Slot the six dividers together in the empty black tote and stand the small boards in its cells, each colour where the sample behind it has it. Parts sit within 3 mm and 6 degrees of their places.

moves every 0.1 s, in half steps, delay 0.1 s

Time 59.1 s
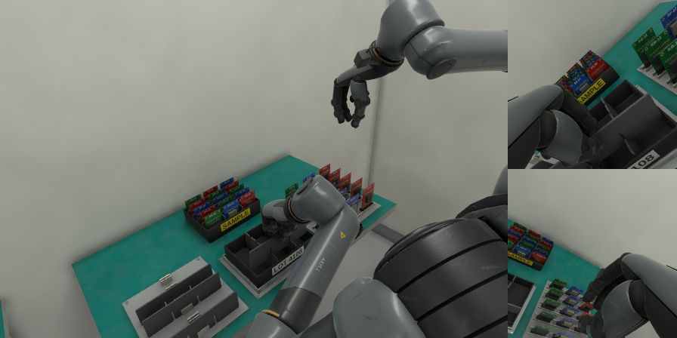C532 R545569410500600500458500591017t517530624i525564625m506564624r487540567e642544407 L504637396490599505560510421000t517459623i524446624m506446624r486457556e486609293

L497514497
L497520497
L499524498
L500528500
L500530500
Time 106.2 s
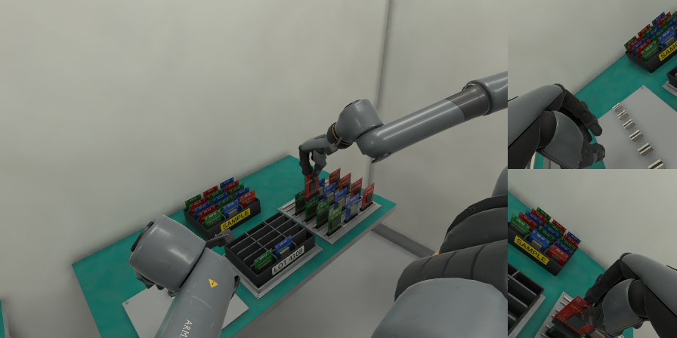C532 R527617428495600507436492576000t516540623i524553625m506553624r487542557e636556408 L450617346496600506562507422010t516466623i525440624m506440624r487460567e478555235

R461506400500498500500e452514498
R468518415e453512497
R477534444
R489536471
R498520491
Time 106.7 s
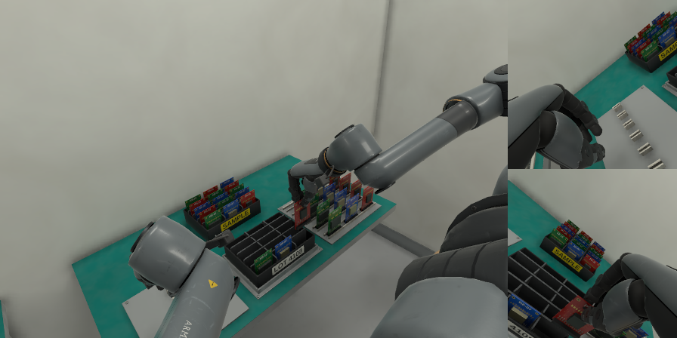C532 R518621405495600507435491575000t516540623i524553625m506553624r487542557e624560407 L450617346496600506562507422010t516466623i525440624m506440624r487460567e478554235

hold
hold
hold
R500510500498500501500
R502524499498502504500
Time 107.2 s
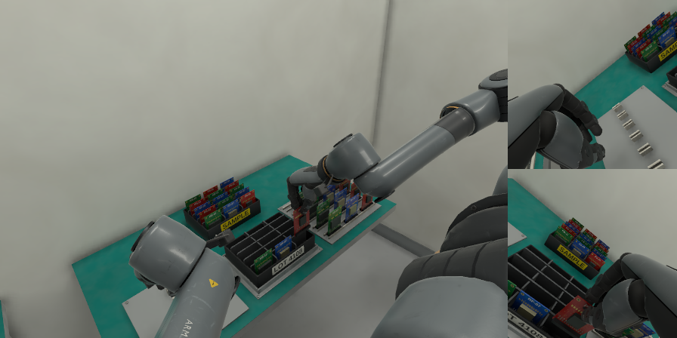C532 R518623404495600507435492575000t516540623i524553625m506553624r487542557e623562407 L450617346496600506562507422010t516466623i525440624m506440624r487460567e478554235

R502542499
R500554500
R500556500e494528492
R500550500e495520494
R502538499500500500500
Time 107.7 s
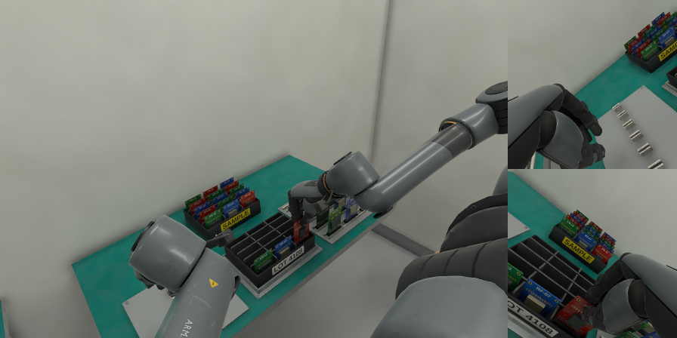C532 R518634404493600506436491576000t516540623i524553625m506553624r487542557e623569405 L450617346496600506562507422010t516466623i525440624m506440624r487460567e478554235

R503524500
R501512502
R500504500
hold
hold
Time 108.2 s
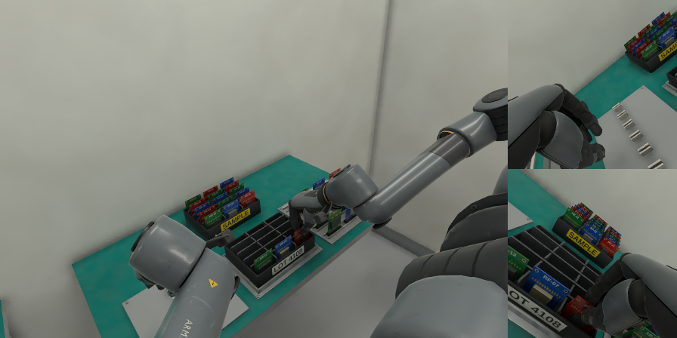C532 R518640404493600506436491576000t516540623i524553625m506553624r487542557e622571404 L450617346496600506562507422010t516466623i525440624m506440624r487460567e478554235

R500502500t502513495i499492497m500494497r500501499
R501504502t501505499i500497499m500498499r500501500
Rt500499500i500501500m500501500r500499500
Rt500499500i500501500r500499501
R500498500t500498500i500502500m500502500
R500494500t500498500i500502500m500502500
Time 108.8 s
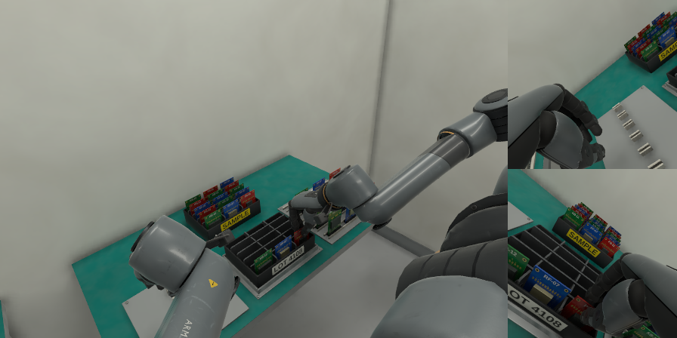C532 R518641404493600506436491576000t517539624i524554625m506554625r487542557e623572404 L450617346496600506562507422010t516466623i525440624m506440624r487460567e478554235

R500480500t500496500i500504500m500504500
R503466503t500497500r500500502
R507460515r500499505
R515460531r500499505
R533474559r500499505e539470509
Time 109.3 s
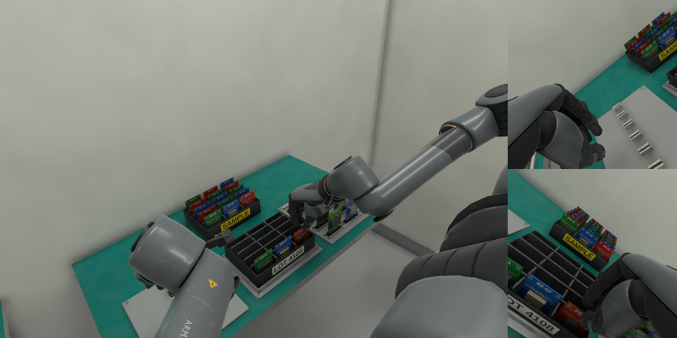C532 R519635405493600506436491576007t516535624i525559625m506558625r487541560e624569405 L450617346496600506562507422010t516466623i525440624m506440624r487460567e478554235

R543488581499502498500r500499504e550472508
R550498591r500500503e548476505
R549500594r500500502e548478502
R548500590e544478500
R550500591r500500501
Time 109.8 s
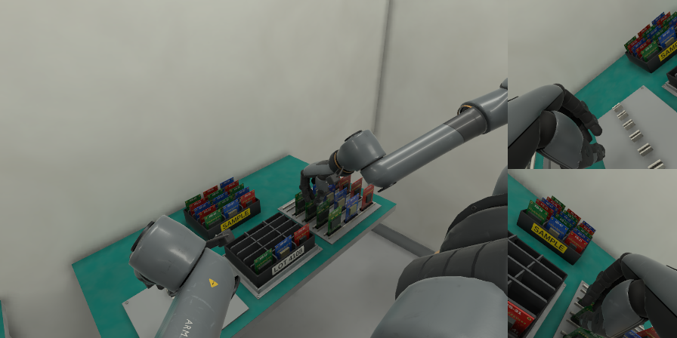C532 R530631426494600505436492577008t516535624i525559625m506559625r487540566e636562407 L450617346496600506562507422010t516466623i525440624m506440624r487460567e478554235

R550498591
R550500591502502499500
R550500591
R548500590
R548500593500502500500e504482502
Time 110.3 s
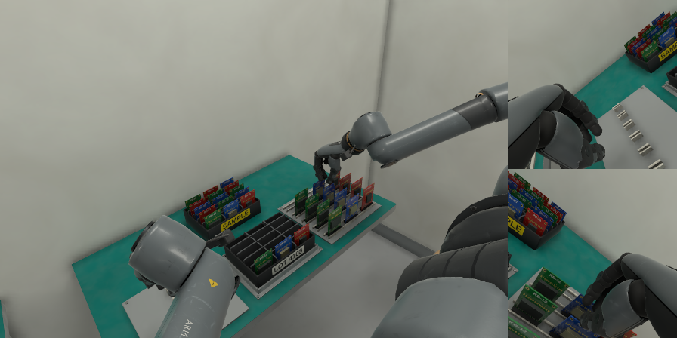C532 R543631450495600506437492577008t516535624i525559625m506559625r487540567e645558406 L450617346496600506562507422010t516466623i525440624m506440624r487460567e478554235

R546504587
R536512566
R523522541
R510518518
hold
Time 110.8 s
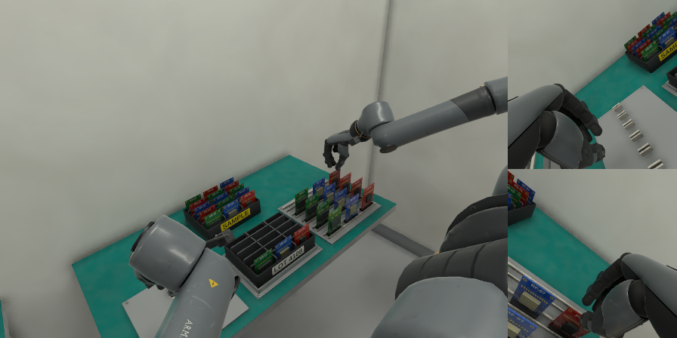C532 R554634470495600505437493578008t516535624i525559625m506559625r487540567e645556406 L450617346496600506562507422010t516466623i525440624m506440624r487460567e478554235

hold
hold
R500500500499500498500
R500506500t500504500i500496500m500497500
R500526500t500506500i499494500m500495500
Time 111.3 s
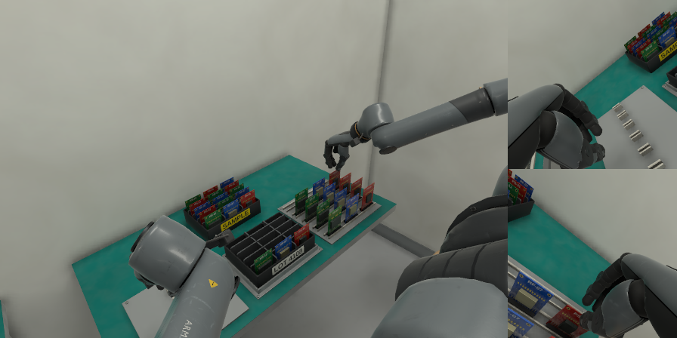C532 R554635470495600505437493578008t516535624i525559625m506559625r487540567e645557406 L450617346496600506562507422010t516466623i525440624m506440624r487460567e478554235

R500544497t500506500i499493500m500495500
R500534500i500496500
R500514500t501506498i500496498m500498499r500500499
R500504500t502513495i499493497m500495497r500500497
Rt503519491i499491495m500492495
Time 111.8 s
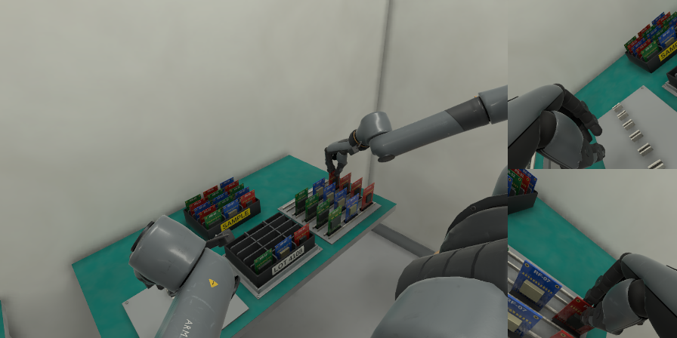C532 R554641470496600505437493578000t516539624i524554626m506554625r487540567e643561406 L450617346496600506562507422010t516466623i525440624m506440624r487460567e478554235

Rt503518493r500500497
R500496500t503518493i499490496m500492496r500500497
R500474500r500500497
R501446502i499489496r500500497
R500416500e513444503
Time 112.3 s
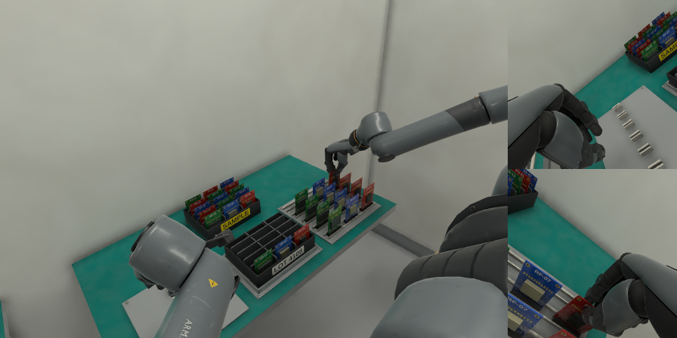C532 R554640470496600505437493578000t516541623i524554625m506554624r487540562e644560406 L450617346496600505562507422010t516466623i525440624m506440624r487460567e478554235

R499402496r500501497
R483408480
R468434459
R449462438499498498500r500501498
R436488423e475494505
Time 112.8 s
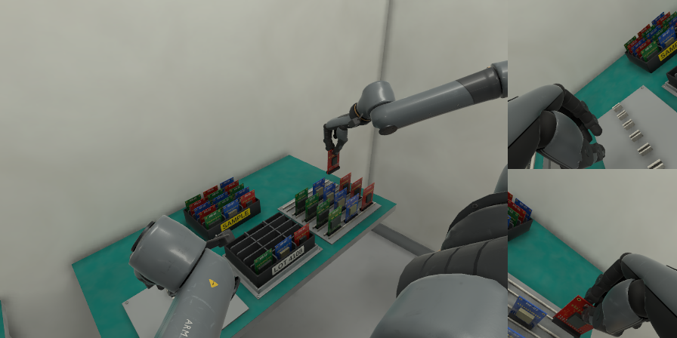C532 R551618466495600505438493578000t516541623i524553625m506553624r487541558e647548406 L450617346496600506562507422010t516466623i525440624m506440624r487460567e478554235

R429498414
R431500414499500498500
R430498415
R430502415e445508506
R431502414497498500500e443504503
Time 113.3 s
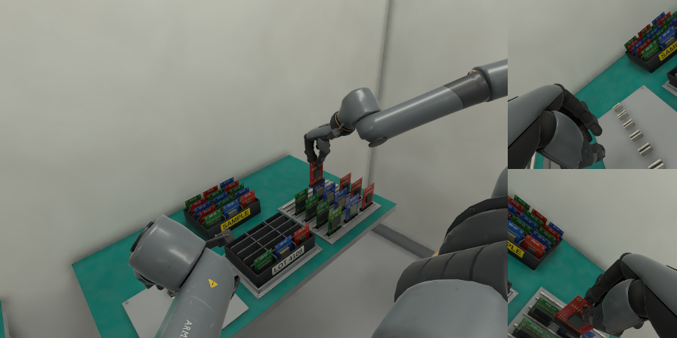C532 R532616444496600504437494577000t516541623i524553625m506553624r486542556e637549408 L450617346496600505562507422010t516466623i525440624m506440624r487460567e478555235

R431500414
R431500414
R430498415500498500500
R430500415e429506489
R433500415e428502485
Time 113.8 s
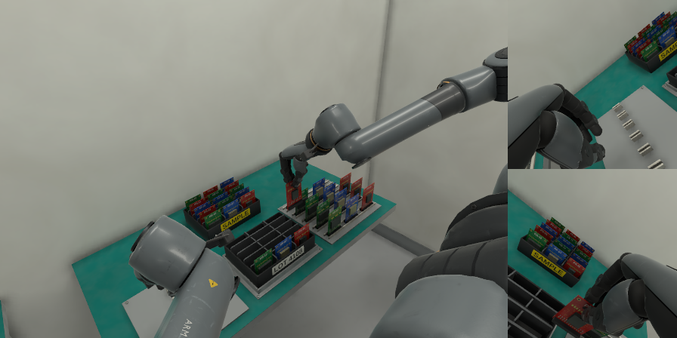C532 R513617421497600503436495577000t516541623i524553625m506553624r486542556e620552407 L450617346496600506562507422010t516466623i525440624m506440624r487460567e478554235

R433500415e424506480
R431500414499498498500e421508474
R431504414e418510467
R434508420e425510463
R454528442
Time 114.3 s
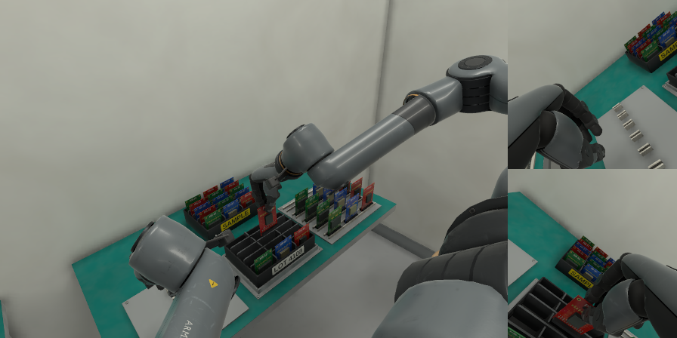C532 R495617398498600503435497576000t516541623i524553625m506553624r486542556e599554401 L450617346496600505562507422010t516466623i525440624m506440624r487460567e478554235

R475542466
R490528488
hold
R503500503
hold
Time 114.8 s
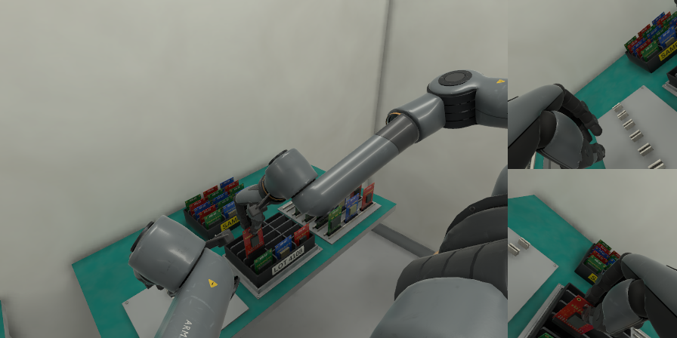C532 R487624390498600503435496576000t516541623i524553625m506553624r486542556e591558396 L450617346496600506562507422010t516466623i525440624m506440624r487460567e478554235

R500500500
R502510499497502500500
R502524499
R502540499500502500500
R500552500
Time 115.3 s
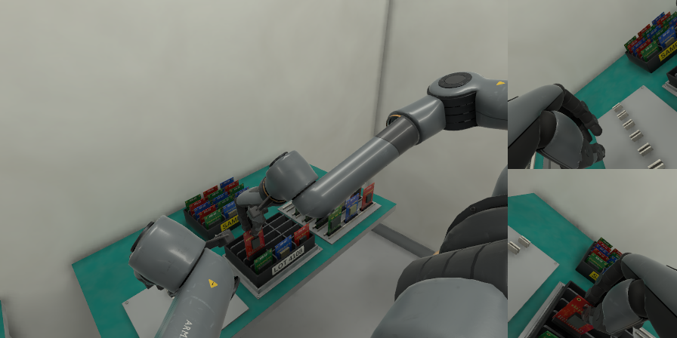C532 R488626390498600501436497577000t516541623i524553625m506553624r486542556e591559396 L450617346496600506562507422010t516466623i525440624m506440624r487460567e478554235

R500556500e491524489
R501550502
R503538500
R502524499
R500512500
